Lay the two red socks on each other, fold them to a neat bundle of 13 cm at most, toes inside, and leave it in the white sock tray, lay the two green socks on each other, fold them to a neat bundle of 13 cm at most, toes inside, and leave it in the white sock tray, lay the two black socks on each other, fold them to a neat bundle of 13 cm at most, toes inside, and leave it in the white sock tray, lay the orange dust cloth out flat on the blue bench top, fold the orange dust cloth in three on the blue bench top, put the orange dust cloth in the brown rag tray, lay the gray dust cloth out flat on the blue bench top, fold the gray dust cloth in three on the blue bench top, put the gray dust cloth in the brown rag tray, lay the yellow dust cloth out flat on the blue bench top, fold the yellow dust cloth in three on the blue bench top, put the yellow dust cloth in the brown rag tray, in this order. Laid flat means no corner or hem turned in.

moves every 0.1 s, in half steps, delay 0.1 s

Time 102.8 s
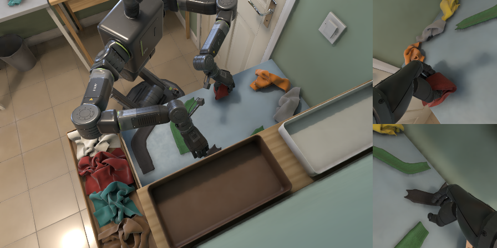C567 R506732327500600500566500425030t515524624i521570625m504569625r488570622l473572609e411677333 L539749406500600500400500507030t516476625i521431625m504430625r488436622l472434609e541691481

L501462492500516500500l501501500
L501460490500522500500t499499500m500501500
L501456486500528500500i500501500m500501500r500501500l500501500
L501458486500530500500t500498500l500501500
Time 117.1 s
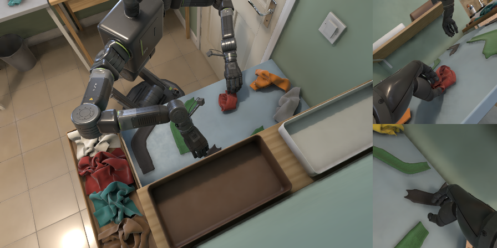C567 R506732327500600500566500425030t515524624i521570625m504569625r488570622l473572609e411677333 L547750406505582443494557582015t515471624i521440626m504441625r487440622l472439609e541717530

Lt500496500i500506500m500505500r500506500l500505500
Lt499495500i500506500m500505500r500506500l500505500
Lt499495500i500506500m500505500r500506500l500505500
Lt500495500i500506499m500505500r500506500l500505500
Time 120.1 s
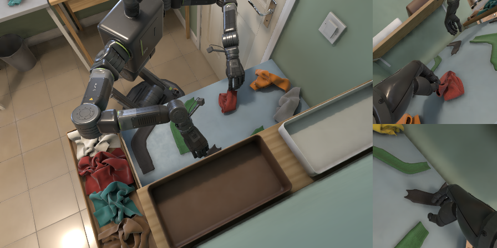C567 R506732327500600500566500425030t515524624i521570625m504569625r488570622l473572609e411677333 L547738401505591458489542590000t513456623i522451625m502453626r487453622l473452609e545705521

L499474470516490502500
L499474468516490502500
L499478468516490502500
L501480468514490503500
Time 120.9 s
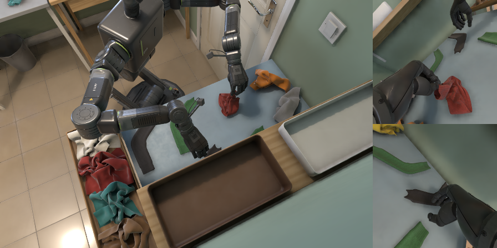C567 R506732326500600500566500425030t515524624i521570625m504569625r488570622l473572609e411677333 L548732390506597476477524594000t513456623i522451625m502453626r487453622l473452609e546696503

hold
hold
hold
hold
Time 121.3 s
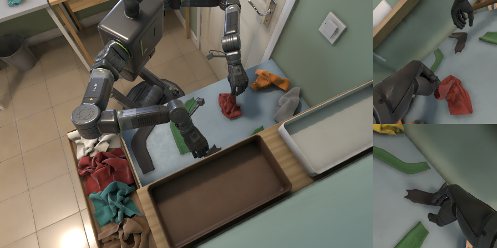C567 R506732327500600500566500425030t515524624i521570625m504569625r488570622l473572609e411677333 L548732390506597476476524594000t513456623i522451625m502453626r487453622l473452609e546695503

hold
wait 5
R498496500 L501494494502496500500
R494496497 L502490484506492501500
R492496495 L503486472508488501500
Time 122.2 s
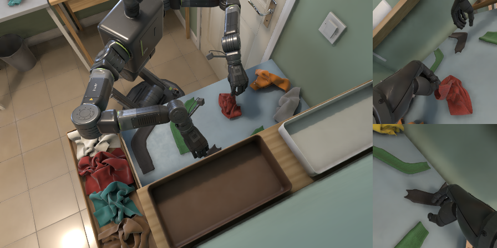C567 R506732327500600500566500425030t515524624i521570625m504569625r488570622l473572609e411677333 L548731390506597477475524594000t513456623i522451625m502453626r487453622l473452609e546695502

R491498493 L504488466508486503500
R491498493 L506488464508484503500
R491498491 L508492465510486503500
R491496493 L508494465508488503500
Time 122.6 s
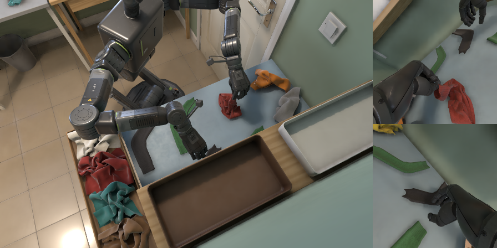C567 R504732325500600500566500425030t515524624i521570625m504569625r488570622l473572609e409678332 L549730383506598483467518593000t513456623i522451625m502453626r487453622l473452609e544692493

R491496491 L510498467506488503500
R493496491 L510502467506490503500
R493496491 L510508467506492503500
R493498491 L510514467506492501500
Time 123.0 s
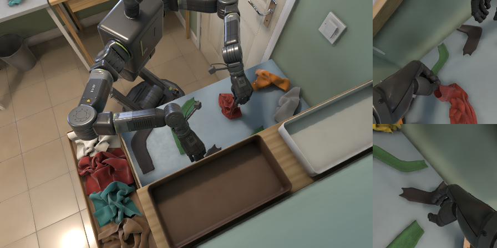C567 R503732322500600500566500425030t515524624i521570625m504569625r488570622l473572609e407679332 L551730375505599489458512590000t513456623i522451625m502453626r487453622l473452609e540691480

R493498491 L509518469504492500500e481500454
R493498493 L509520471504492500500
R493496493 L511522473504494502500
R493496493 L511522475504496502500
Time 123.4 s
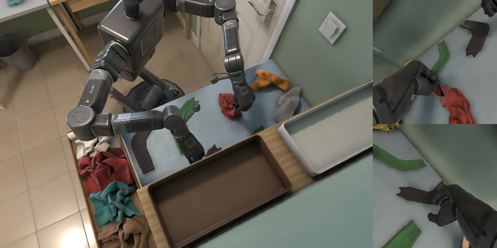C567 R501732320500600500566500425030t515524624i521570625m504569625r488570622l473572609e405680332 L553734369504600493454508588000t513456623i522451625m502453626r487453622l473452609e537692472

R493496493 L511524477502496502500
R492496495 L508524479502496500500
R494496495 L508526479502496500500
R494496495 L508528479502496500500
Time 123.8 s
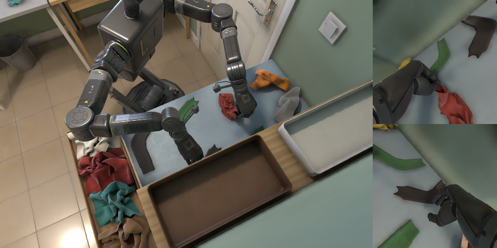C567 R500732318500600500566500425030t515524624i521570625m504569625r488570622l473572609e404680332 L555739364502600495452505587000t513456623i522451625m502453626r487453622l473452609e534694467

R494498497 L508530481
R496498500 L508532483
L507530487
L507530491500500500500
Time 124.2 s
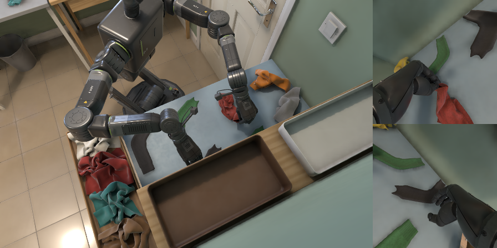C567 R499732317500600500566500425030t515524624i521570625m504569625r488570622l473572609e403681332 L557745360502600497450504587000t513456623i522451625m502453626r487453622l473452609e530698461

L505524492
L503522494
L500514496
L500506500
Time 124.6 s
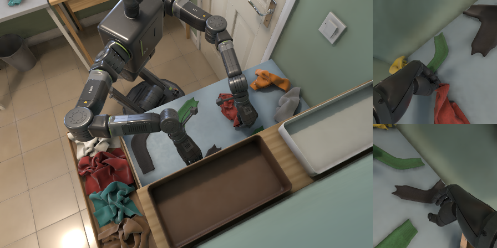C567 R499732317500600500566500425030t515524624i521570625m504569625r488570622l473572609e403681332 L558751358502600497450503587000t513456623i522451625m502453626r487453622l473452609e527701457

hold
hold
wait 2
Lt505478489i497515493m502506496r500498500l499498500
Lt504493496i499503498m502496498r500493500l498492501
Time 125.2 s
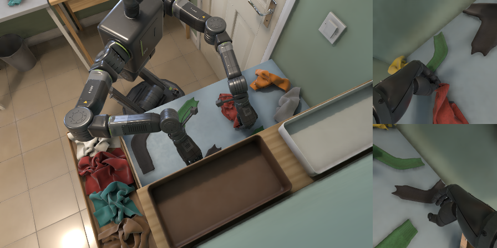C567 R499732317500600500566500425030t515524624i521570625m504569625r488570622l473572609e403681332 L558752357502600497450504587000t513456623i522451625m502453626r487453622l473451609e527702457

Lt502509500i499490500m501488499r500489500l499485500
Lt502515502i498485501m501487500r500487500l500487500
Lt502519503i498486500m500490500r501490500
Lt501512502m501493501r500493500l501495500
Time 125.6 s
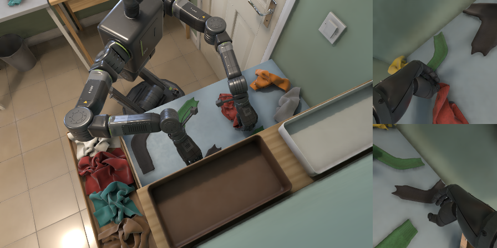C567 R499732317500600500566500425030t515524624i521570625m504569625r488570622l473572609e403681332 L558752357502600497450504587009t515464624i522440626m503441625r487441622l472438609e527702457

Lt500503500i500498500m501497500
Lt500499500
hold
Li500501500
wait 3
L500490502
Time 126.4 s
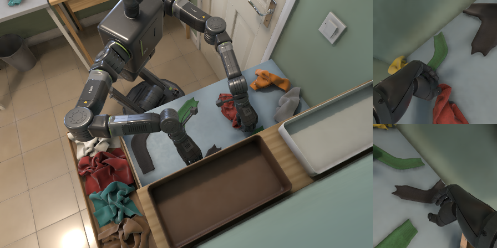C567 R499732317500600500566500425030t515524624i521570625m504569625r488570622l473572609e403681332 L558752357502600497450504587018t515470625i521437626m504437625r487436622l473434609e527702457

L500482500
R498496502 L500472500
L502466502
L502464504
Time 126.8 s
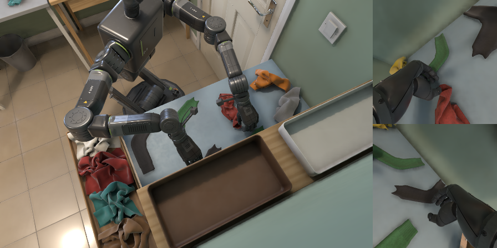C567 R499732317500600500566500425030t515524624i521570625m504569625r488570622l473572609e403681332 L558749357502600497450504587018t515470625i521437626m504437625r487436622l473434609e526701456

L501464506
L503466512
L508464523500502500500e514478516
L512464539502506500500e525476533
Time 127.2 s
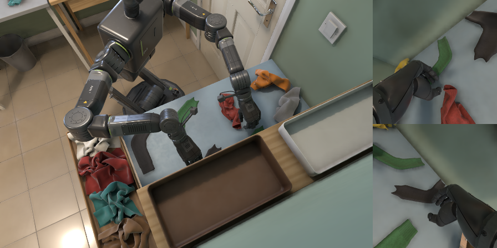C567 R499732317500600500566500425030t515524624i521570625m504569625r488570622l473572609e403681332 L559741358502600497451504587018t515470625i521437626m504437625r487436622l473434609e528696458

L516464556504508502500
L517464568504510502500
L516468576502512502500
L516474578502514502500
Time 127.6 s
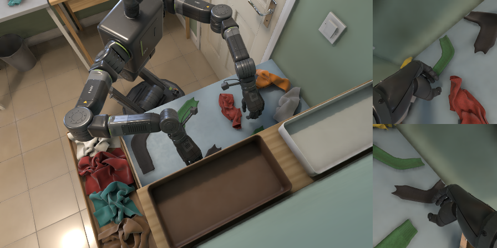C567 R499732317500600500566500425030t515524624i521570625m504569625r488570622l473572609e403681332 L562735370501600499456502590018t515470625i521437626m504437625r487436622l473434609e536693470

L514480578502514502500
L506486573502514502500e529496567
L500492570502514500500
L497496568502516500500
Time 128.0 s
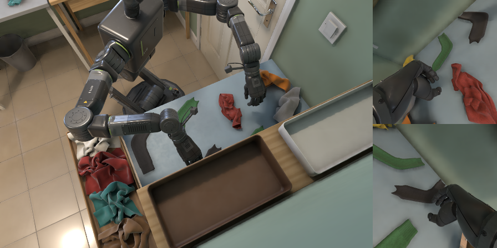C567 R499732317500600500566500425030t515524624i521570625m504569625r488570622l473572609e403681332 L564732383500600499464501593018t515470625i521437626m504437625r487436622l473434609e541693481

L495498568500518500500
L493498564500518502500
L492498557500516502500
R500498502 L491498545502512500500
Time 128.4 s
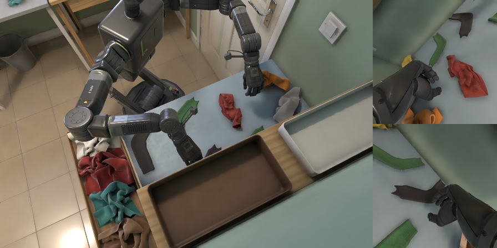C567 R499732317500600500566500425030t515524624i521570625m504569625r488570622l473572609e403681332 L563732397500600499476501597018t515470625i521437626m504437625r487436622l473434609e545695497

L492500535502510500500
L496498520
L497498510
hold
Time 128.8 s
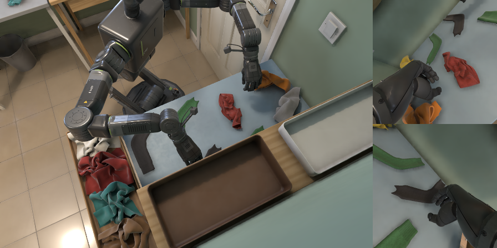C567 R499732317500600500566500425030t515524624i521570625m504569625r488570622l473572609e403681332 L562732401500600500481500598018t515470625i521437626m504437625r487436622l473434609e546695501

hold
hold
L497498488498490500500t500505500i500495500m500494500r500495500l500494500
L493498471498480500500t500508500i500492500m500492500r500492500l500492500
L487500450500470500500t500507500e491480451
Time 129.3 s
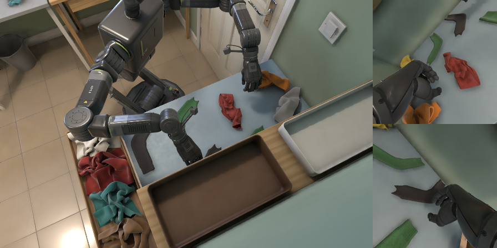C567 R499732317500600500566500425030t515524624i521570625m504569625r488570622l473572609e403681332 L562732400500600500477500597023t515472625i521434626m504434625r487434622l473431609e546695501

L484502440500464500500
L483504436500462500500
L483506438500462500500
L484508442500464498500
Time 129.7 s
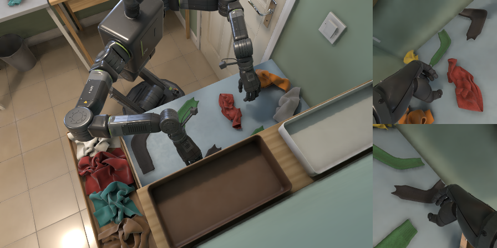C567 R499732317500600500566500425030t515524624i521570625m504569625r488570622l473572609e403681332 L559733388500600500454500589034t515478625i521429626m504429625r487428622l473426609e544692490

L486508444498466498500
L488510446498468498500
L488510446498470500500
L487512448500474500500
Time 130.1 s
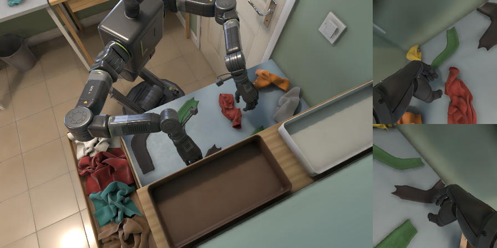C567 R499732317500600500566500425030t515524624i521570625m504569625r488570622l473572609e403681332 L557736376500600500435500576034t515478625i521429626m504429625r487428622l473426609e539691476

L489514453500476500500
L489518451502476500500e450504426
L491522449504476502500e438506421
L491524453504480504500
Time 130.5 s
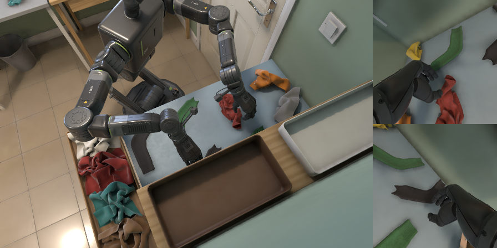C567 R499732317500600500566500425030t515524624i521570625m504569625r488570622l473572609e403681332 L555740364499600502422498562034t515478625i521429626m504429625r487428622l473426609e528692458

L492528463504484504500
L496526477502490502500
L499524492
L500524500
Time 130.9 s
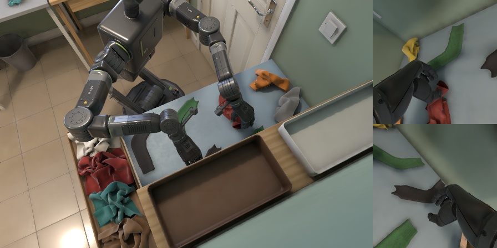C567 R499732317500600500566500425030t515524624i521570625m504569625r488570622l473572609e403681332 L554746358496600503417495556034t515478625i521429626m504429625r487428622l473426609e519695449

L500526502
L498526500
L498524502
L500522502
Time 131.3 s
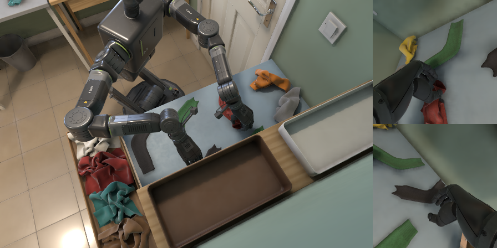C567 R499732317500600500566500425030t515524624i521570625m504569625r488570622l473572609e403681332 L554751358496600503417495556034t515478625i521429626m504429625r487428622l473426609e519698448

L502520504
L500516504
L498510504
L498504504
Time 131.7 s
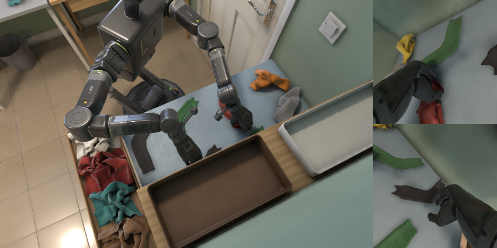C567 R499732317500600500566500425030t515524624i521570625m504569625r488570622l473572609e403681332 L554755358496600503417495556034t515478625i521429626m504429625r487428622l473426609e518701448

hold
L500498504
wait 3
Lt500493500i500505500m500505500r500506500l500505500
hold
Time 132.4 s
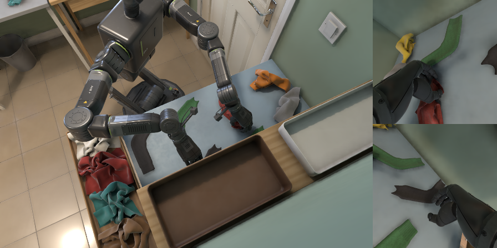C567 R499732317500600500566500425030t515524624i521570625m504569625r488570622l473572609e403681332 L554755358496600503417495556032t515477625i521429626m504430625r487429622l472427609e518701448

Li500506500m500505500r500506500
Lt500495500i500506500m500505500r500506500l500505500
Lt500496500i500506500m500505500r500506500l500505500
Lt500496500i500506500m500505500r500506500l500505500
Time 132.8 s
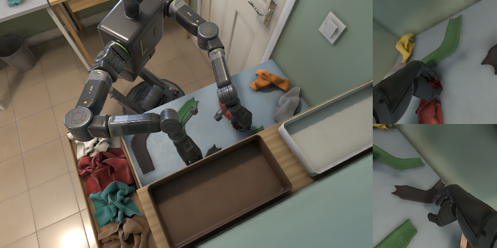C567 R499732317500600500566500425030t515524624i521570625m504569625r488570622l473572609e403681332 L554755358496600503417495556017t515469625i521437626m504437625r487438622l472434609e518701448

Lt500495500i500506500m500505500r500506500l500506500
Lt500495500i500506500m500505500r500506500l500506500
Lt500495500i500506500m500505500r500506500l500506500
Lt500495500i500507500m500505500r500506500l500506500
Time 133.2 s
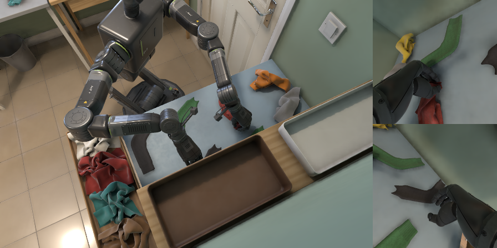C567 R499732317500600500566500425030t515524624i521570625m504569625r488570622l473572609e403681332 L554755358496600503417495556005t515464625i521444626m504443625r487445622l472441609e518701448

Lt500495500i500507499m500505500r500506500l500506500
Lt500494500i500507499m500505500r500506499l500506500
Lt500492499i500506498m500506499l501506500
Lt500493499m500506499
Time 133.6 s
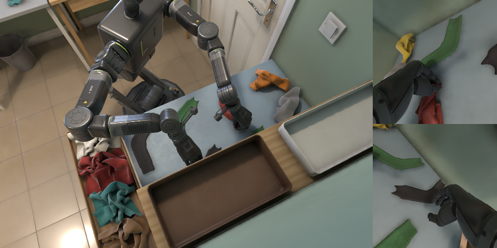C567 R499732317500600500566500425030t515524624i521570625m504569625r488570622l473572609e403681332 L554755358496600503417495556000t515462626i522448626m504446626r487451622l472448610e518701448

Lt500496498i499503499m500507499
Lt501483495i498508497m500505498
Lt503471489i498514494m501507496
Lt505462483i498518491m501508494
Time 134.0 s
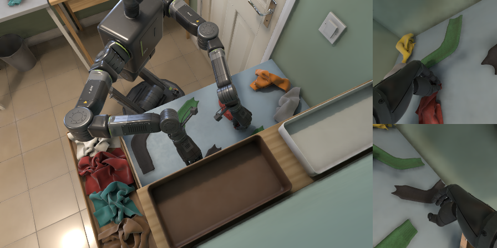C567 R499732317500600500566500425030t515524624i521570625m504569625r488570622l473572609e403681332 L554755358496600503417495556000t514463626i521451625m504449626r487452621l473451610e518701448

hold
hold
hold
L498498504t505466484
L495496506
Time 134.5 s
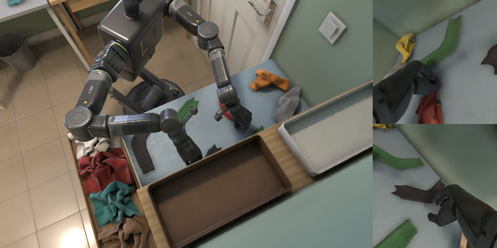C567 R499732317500600500566500425030t515524624i521570625m504569625r488570622l473572609e403681332 L554755358496600503417495556000t513460625i521450625m504447626r487452621l473451610e518701448

L493496507
hold
L493498505
L493498505
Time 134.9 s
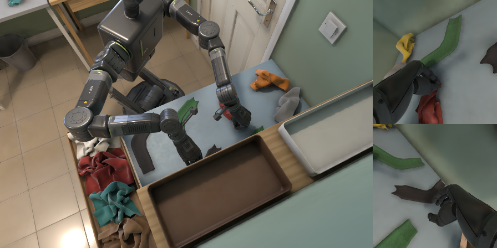C567 R499732317500600500566500425030t515524624i521570625m504569625r488570622l473572609e403681332 L553755358496600503417495556000t513459625i521450625m504447626r487452621l473451610e520701449

L493498507
hold
hold
hold
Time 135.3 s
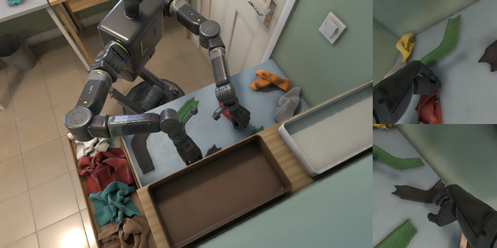C567 R499732317500600500566500425030t515524624i521570625m504569625r488570622l473572609e403681332 L552755359496600503417495556000t513459625i521451625m504447626r487452621l473451610e520701450

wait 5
L500496504
L497488506498504500500
L497478508496508498500
L497466512496514496500
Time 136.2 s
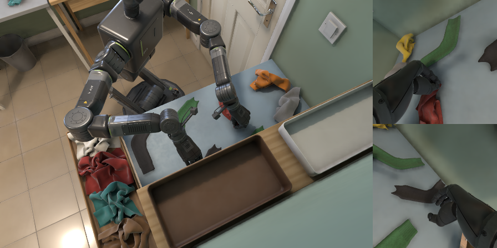C567 R499732317500600500566500425030t515524624i521570625m504569625r488570622l473572609e403681332 L552753359497600502419496558000t513458625i521451625m504447626r487452621l473451610e522700452

L496458516497518494500i498518492e527474529
L496456516496522496500
L496460518496524498500
L494464517498526500500
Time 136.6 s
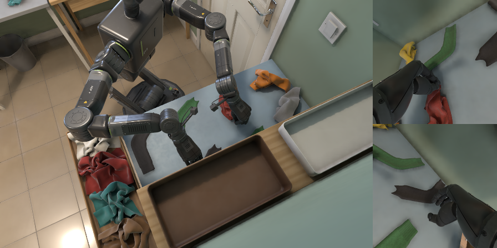C567 R499732317500600500566500425030t515524624i521570625m504569625r488570622l473572609e403681332 L552747361500600500426500567000t513458625i521452625m504447626r487452621l473451610e527696457

L494466519500530500500
L494468521500532500500
L493468523500536500500
L493470525500538500500
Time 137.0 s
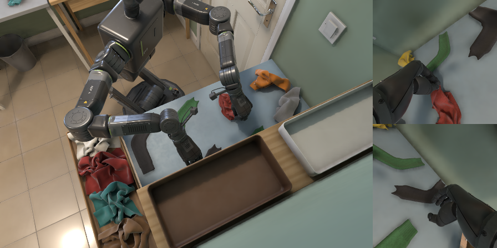C567 R499732317500600500566500425030t515524624i521570625m504569625r488570622l473572609e403681332 L551741365501600500441500581000t512458625i521453625m504446626r487452621l473451610e532694463

L493472525500538500500
L493476525500538502500
L491480523500538502500e512500523
L491484523500538500500
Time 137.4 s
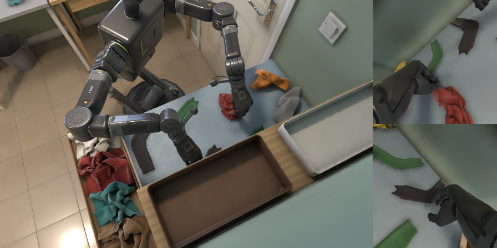C567 R499732317500600500566500425030t515524624i521570625m504569625r488570622l473572609e403681332 L549736369500600500465500594000t512458625i521453625m504446626r487452621l473451610e536694470

L494486521500536500500
L494490521500536500500
L496490522500536500500
L494490521500536500500
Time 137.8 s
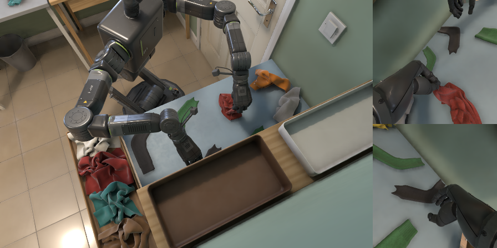C567 R499732317500600500566500425030t515524624i521570625m504569625r488570622l473572609e403681332 L548734373501600500489500599000t512458625i520453624m504446626r487452621l473451610e538695474

L496490520500536502500
L494492519500536502500
L496494520500536500500
L496492520500536500500
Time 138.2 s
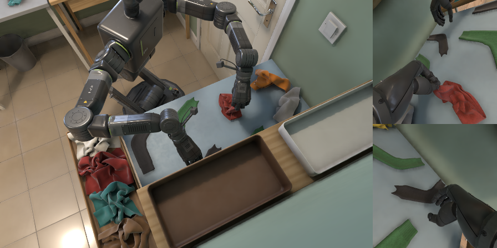C567 R499732317500600500566500425030t515524624i521570625m504569625r488570622l473572609e403681332 L547732377500600500517500599000t512458625i520453624m504446626r487452621l473451610e539698475

L496492520500536500500
L494494519500536500500
L494494519500536500500
L494494519500536500500
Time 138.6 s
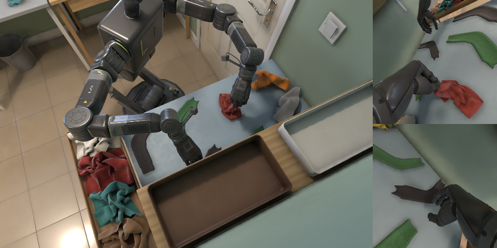C567 R499732317500600500566500425030t515524624i521570625m504569625r488570622l473572609e403681332 L547731380500600499538500593000t512458625i520453624m504446626r487452621l473451610e538699474

L496494518500536500500
L496496518502536500500
L496496518502536500500e486486476
L496496516500532500500
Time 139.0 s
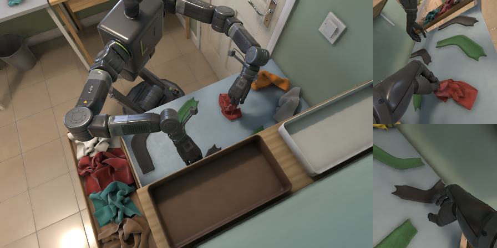C567 R499732317500600500566500425030t515524624i521570625m504569625r488570622l473572609e403681332 L546731383500600500562500579000t512458625i520453624m504446626r487452621l473451610e536698470

L498496516500530500500
L497496512500524500500
L497496510500518498500
hold
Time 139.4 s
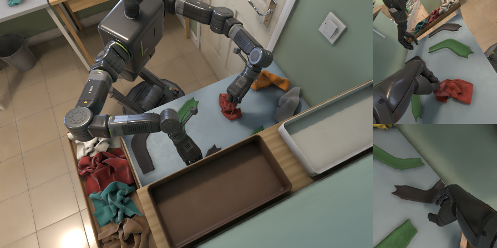C567 R499732317500600500566500425030t515524624i521570625m504569625r488570622l473572609e403681332 L546731385500600500574500567000t512458625i520453624m504446626r487452621l473451610e534697467

hold
hold
hold
L497502510500510500500
L496506518500520500500
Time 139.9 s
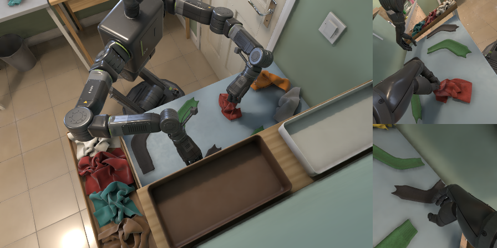C567 R499732317500600500566500425030t515524624i521570625m504569625r488570622l473572609e403681332 L546731386501600500577500564000t512458625i520453624m504446626r487452621l473451610e534697467

L493512525500528500500
L495516532500534500500
L494518534500534500500
L494520534500530500500
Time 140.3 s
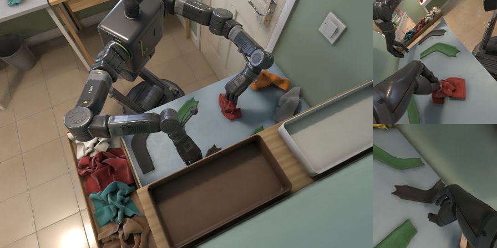C567 R499732317500600500566500425030t515524624i521570625m504569625r488570622l473572609e403681332 L545733390501600500587500549000t512458625i520453624m504446626r487452621l473451610e534698466

L495522532500524500500
L495524528502518500500
L495524526502514500500
L495526524500512500500
